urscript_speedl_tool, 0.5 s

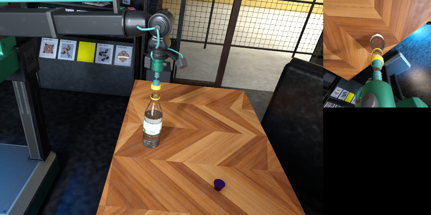R 18 379 738, 0 100 0, -52 0 -86, 0. Camera 625, 5 53 85, 100 -9 0

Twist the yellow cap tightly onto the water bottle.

speedl(in_tool([-0.001, 0.000, 0.008, 0.00, 0.00, 0.00]), a=5)
rq_move(255)
